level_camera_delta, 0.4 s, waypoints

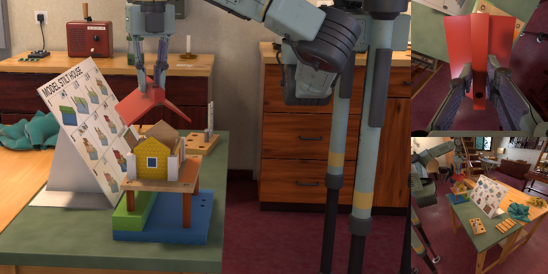R -103 217 1038, -1 100 0, 95 1 32, 19. Base. Camera 510, 0 30 95, 100 -1 0

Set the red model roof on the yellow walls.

R510545514500546500490 B500500500
